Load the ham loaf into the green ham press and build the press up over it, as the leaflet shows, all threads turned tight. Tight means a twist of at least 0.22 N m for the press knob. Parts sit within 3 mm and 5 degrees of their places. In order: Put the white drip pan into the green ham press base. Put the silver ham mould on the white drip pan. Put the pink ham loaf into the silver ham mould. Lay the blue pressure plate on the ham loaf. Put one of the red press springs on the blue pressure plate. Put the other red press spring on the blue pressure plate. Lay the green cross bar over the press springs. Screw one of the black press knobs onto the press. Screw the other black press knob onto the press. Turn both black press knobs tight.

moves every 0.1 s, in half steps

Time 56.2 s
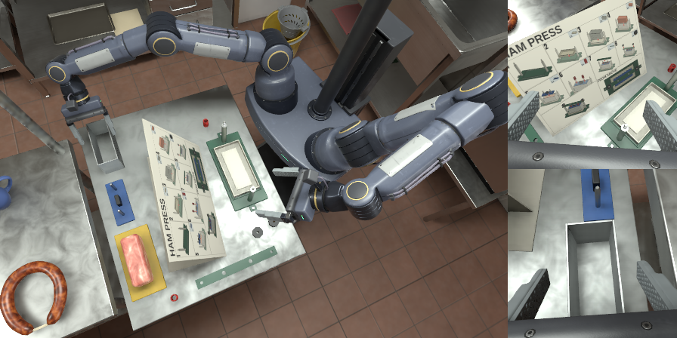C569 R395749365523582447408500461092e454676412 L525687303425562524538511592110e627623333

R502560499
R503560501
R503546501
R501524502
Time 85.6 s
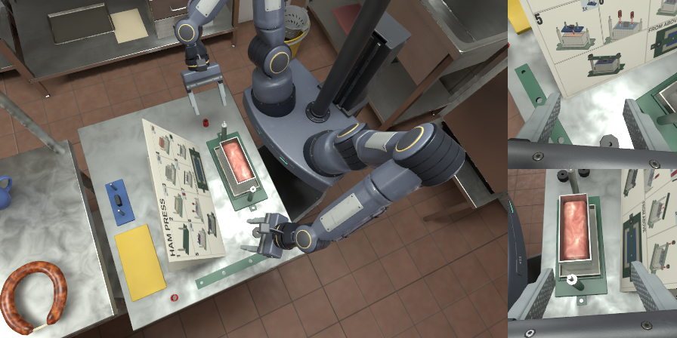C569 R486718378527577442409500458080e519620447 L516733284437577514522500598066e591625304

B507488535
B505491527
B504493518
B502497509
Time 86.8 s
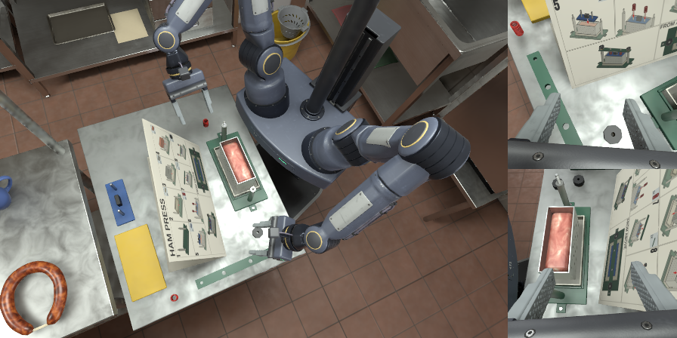C569 R476712367531577444412500452080e507620442 L521732282436577509515500599066e594625307

R425454435
R414454427500500500464
R410460422
R410468420
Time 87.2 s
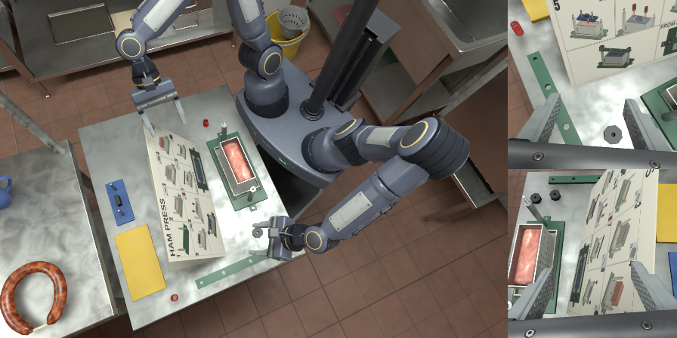C569 R457703351531577445413501451080e494622431 L520733282436577509515500599066e594625307

R409478421
R406490424
R406508424
R407528426
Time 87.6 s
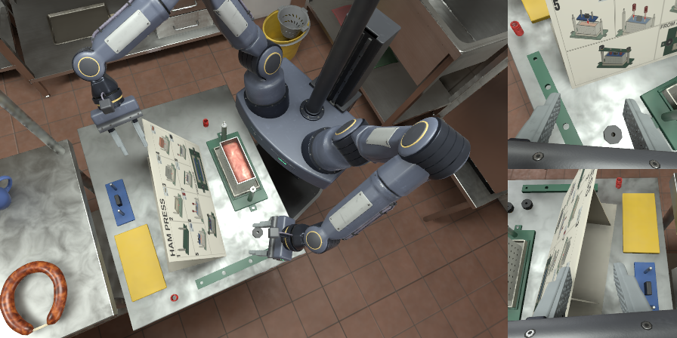C569 R437703334532577445413501451044e478630414 L521733282436577509515500599066e594625307

R411552435498504501500
R419570445498508501500
R429586457498510501500
R437602464498510501500
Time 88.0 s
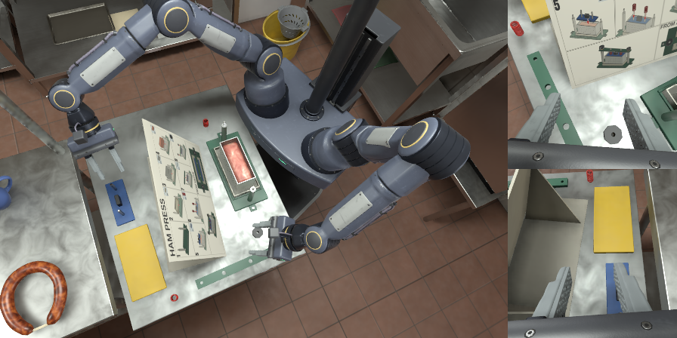C569 R420719322529577443411501455044e464644400 L521732282436577509515500599066e594625307

R448612472498510501500
R457616481499510503500
R468608489
R477598494498504501500
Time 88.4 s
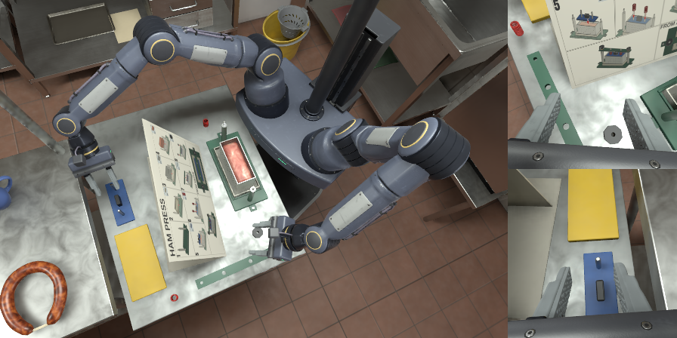C569 R411743318526577442409501459044e455661393 L521732282436577509515500599066e594625307

R489574496
R498550501
R504522503
R502508504
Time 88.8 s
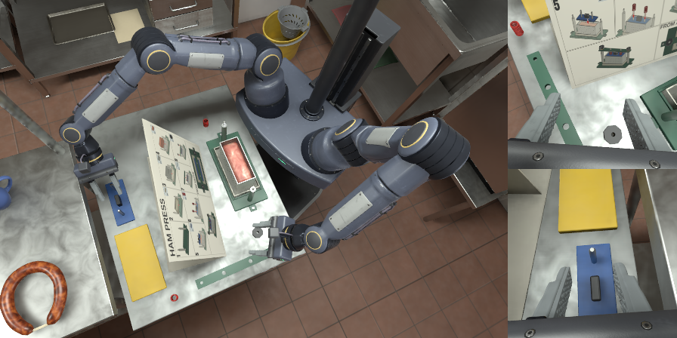C569 R411752317526576441408500460044e451669391 L521732282436577509515500599066e594625307

hold
R501498502
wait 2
R503496501
R505496502
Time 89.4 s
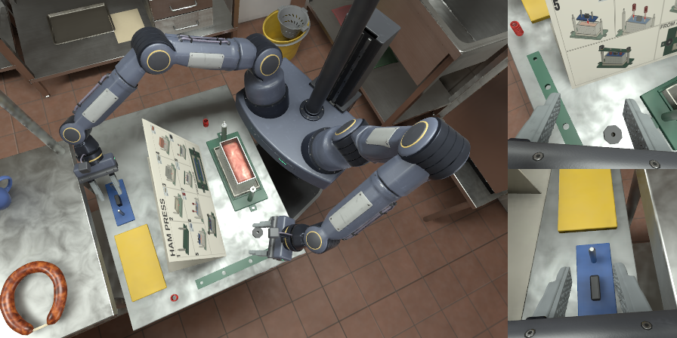C569 R411752317526576441408500460044e452669391 L521733282436577509515500599066e594625307

hold
hold
hold
R500514500
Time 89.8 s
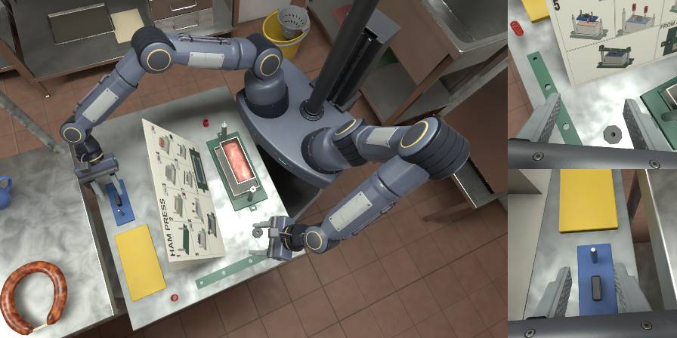C569 R411752317526576441408500460044e452668391 L521732282436577509515500599066e594625307

R500532500501502502484
R500554500
R500564500
R501566502
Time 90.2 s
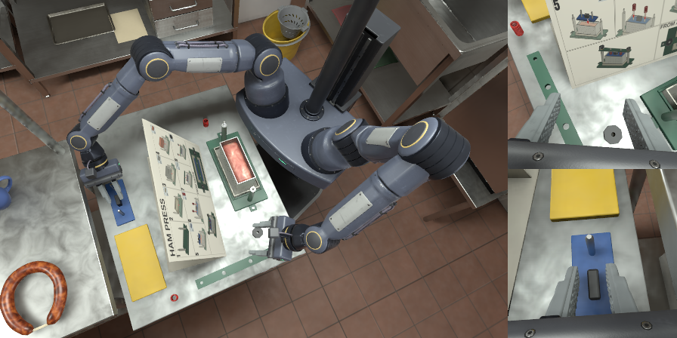C569 R411765317525577441408500461028e450675390 L521733282436577509515500599066e594625307

R501554502
R501536502
R503520501
R503508501
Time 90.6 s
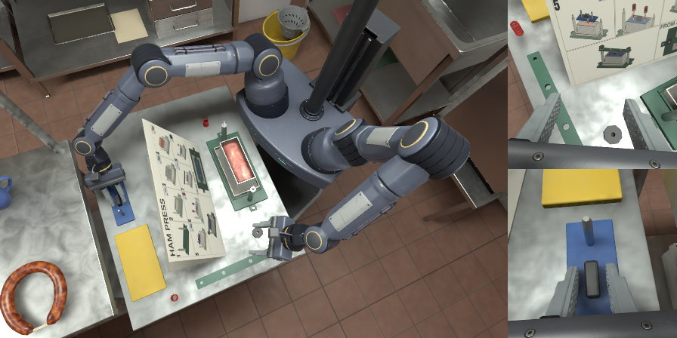C569 R411772317525577441408500461028e448681389 L521732282436577509515500599066e594625307

hold
R503498501500500500480
hold
hold
hold
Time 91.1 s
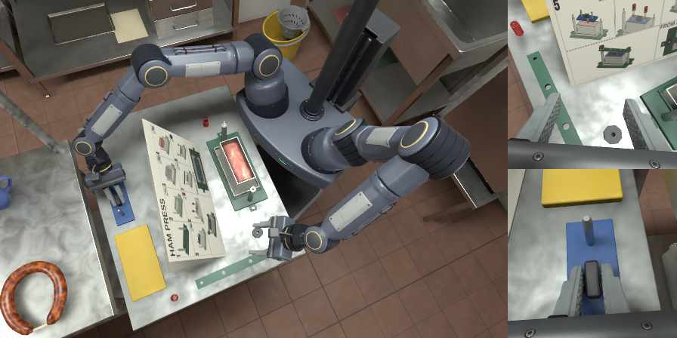C569 R411772317525577441408500461014e448681389 L521733282436577509515500599066e594625307

hold
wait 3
R501486502
R501470502
R501452502
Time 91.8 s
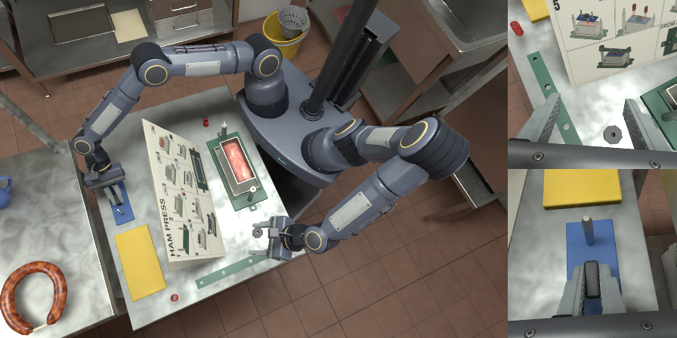C569 R411770317525577441408500461014e449679389 L520733282436577509515500599066e594625307

R503446501
R500448500
R501462502
R501480502
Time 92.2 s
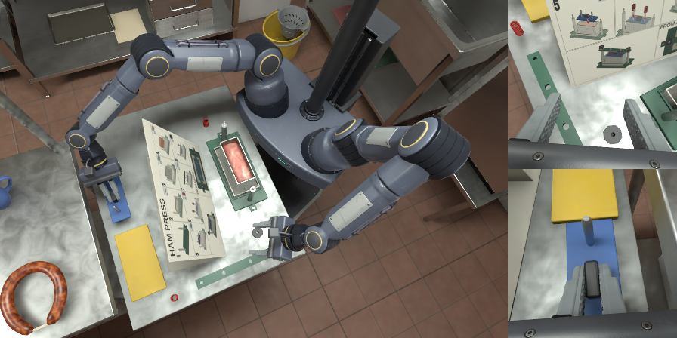C569 R411760317525577441408500461014e450673390 L521732282436577509515500599066e594625307

hold
hold
hold
B499500496
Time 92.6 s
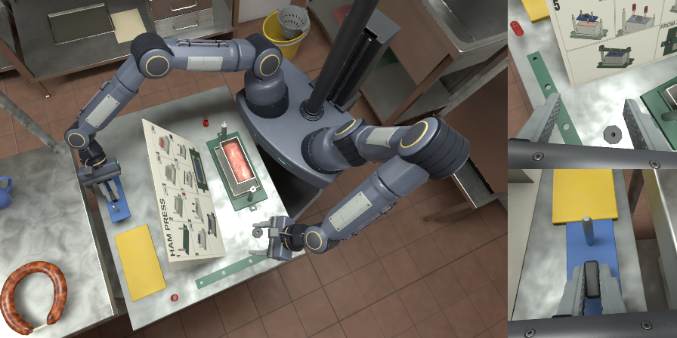C569 R410759317525577441408500461014e450672390 L520733282436577509515500599066e594625307

B496501484
B492503467
B488505452
B484506440
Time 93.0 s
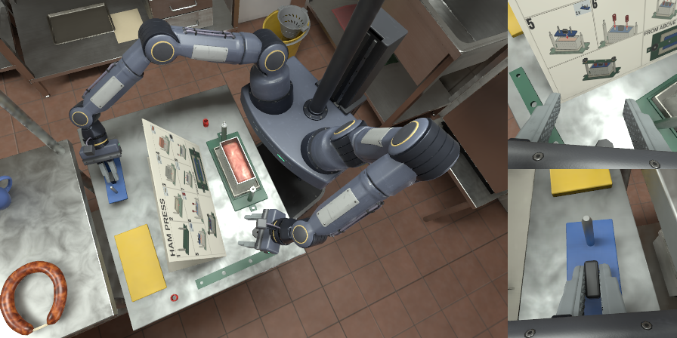C569 R407760337518577439404500472014e454672403 L512733290438577516526500597066e590625307

R504496503 B483506436
B483506434
B485506438
B487505448
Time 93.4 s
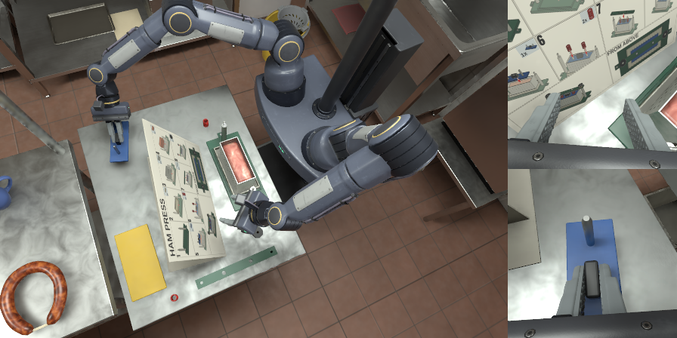C569 R406759372506577436400500490014e465672428 L501732305442577528543500590066e580625308

B490504461
B494502477
hold
hold
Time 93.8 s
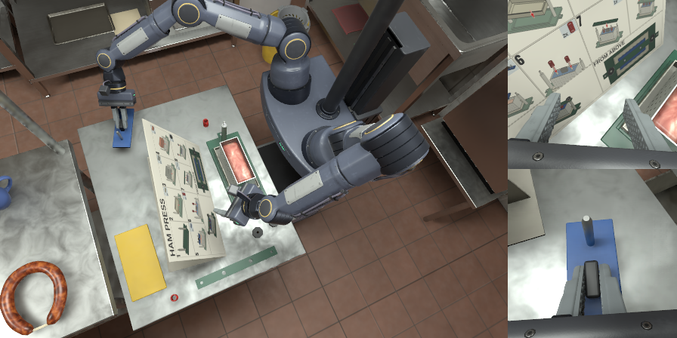C569 R407760382503577436400500496014e470673437 L498733310444577531549500587066e576625308

hold
hold
hold
hold
hold
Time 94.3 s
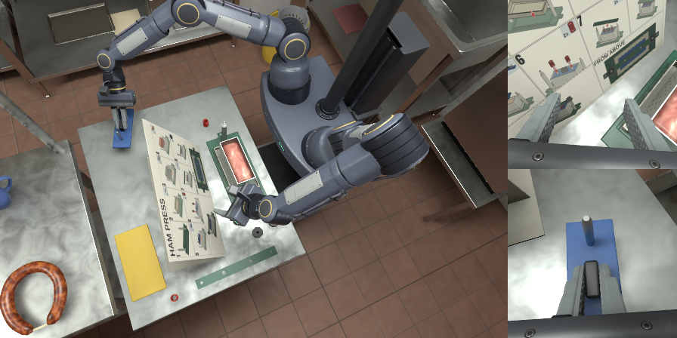C569 R407760382503577436400500496014e470672437 L498732310444577531548500587066e576625308

R516484505
R535470512
R563456522
R587452530
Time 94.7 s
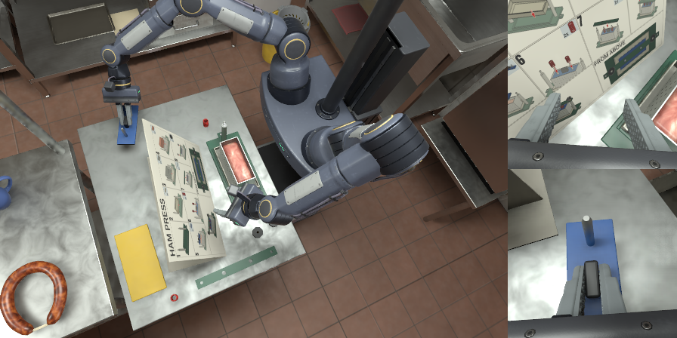C569 R414755385502577436400500496014e474663440 L498733310444577531548500587066e576625308

R603450536
R612452536
R619452532
R620454525
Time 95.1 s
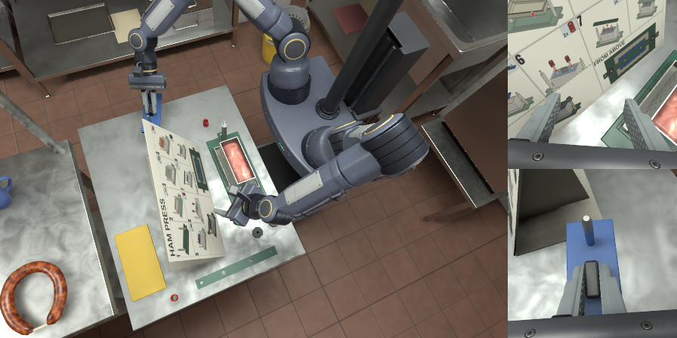C569 R437745392502577436400499496014e488644450 L498732310444577531548500587066e576625308

R623454517499496498500
R623454510499492498500
R627454499500488500500
R623458487500486500500
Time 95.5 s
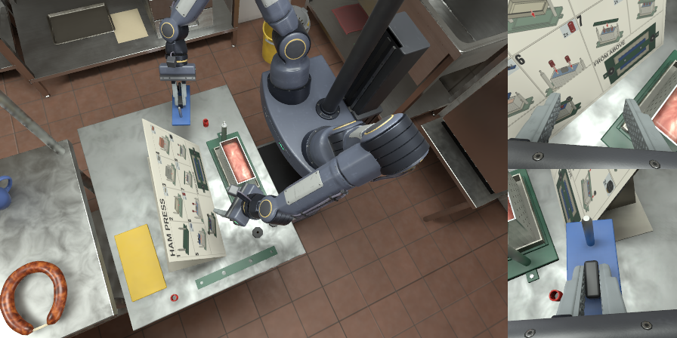C569 R464735394505577436400499492014e506630456 L498732310444577531548500587066e576625308

R623460474499484498500
R621464460499484498500
R613470443500484500500
R605476427500484500500
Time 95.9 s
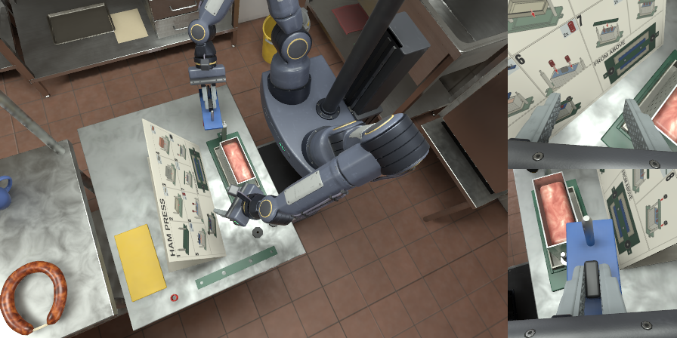C569 R489728386512577437402499481014e520624458 L498732310444577531548500587066e575625308

R594484410499482498500
R579496400499482498500
R560512392500484500500
R547530389500486500500
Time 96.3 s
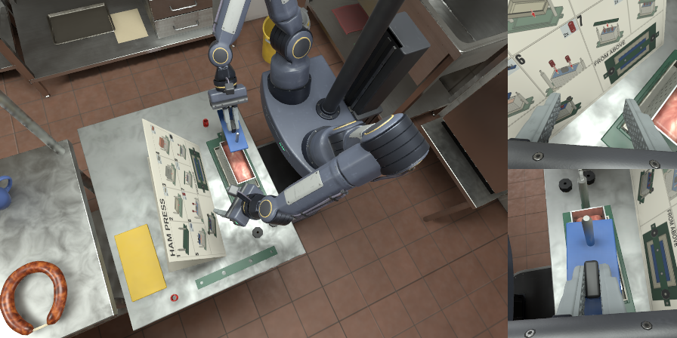C569 R506728365520577440405500468014e515624448 L498733310444577531548500587066e575625308

R529550407499488498500
R515564432497490499500
R506560463498494501500
R502544490
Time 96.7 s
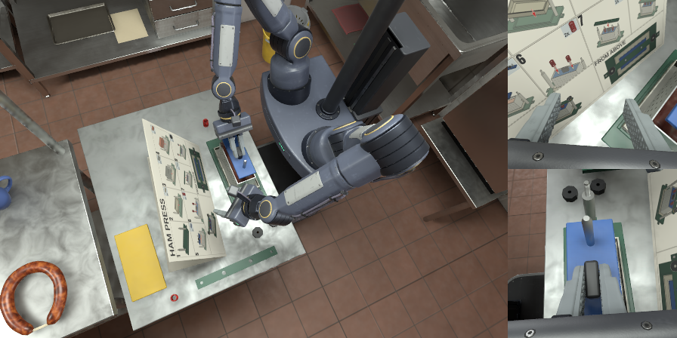C569 R511740350525577441408500461014e499633433 L498733310444577531548500587066e576625308

R501526502500498500500
hold
hold
hold
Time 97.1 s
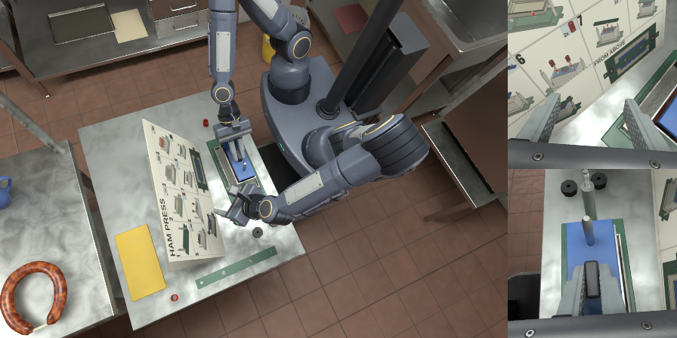C569 R511743350525577442408500461014e495636431 L498733310444577531548500587066e576625308

hold
hold
R499498503
R499500503
R499500503
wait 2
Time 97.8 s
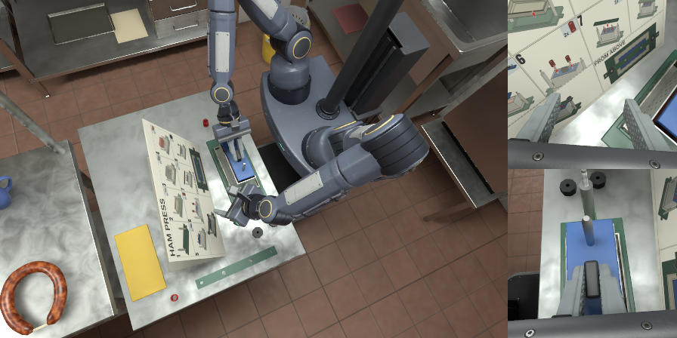C569 R510744350525577442408500461014e495636431 L498733310444577531548500587066e576625308

hold
R501502502
R501506502
R501510502
R501510502
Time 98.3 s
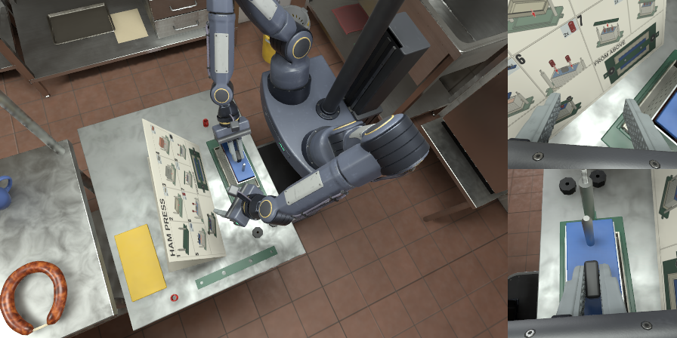C569 R510745350525577442408500461014e493638431 L498733310444577531548500587066e576625308

R504510503
R504508503
R501508502
R501508502
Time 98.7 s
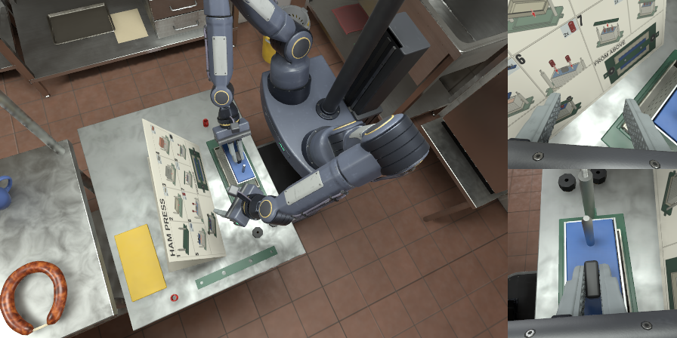C569 R510748350525577441408500461014e491640431 L498733310444577531548500587066e576625308

R501510502
R501510502
hold
hold
